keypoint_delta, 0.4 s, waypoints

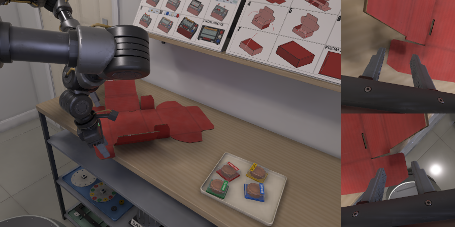R -184 579 696, 30 93 19, 31 10 -95, 45. L -288 581 1019, 35 94 3, 31 -8 -95, 45. Base. Camera 1417, 4 52 85, 100 -7 0

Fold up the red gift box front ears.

R499502502501499500501499500 L499501500501500500501500500 B500500500
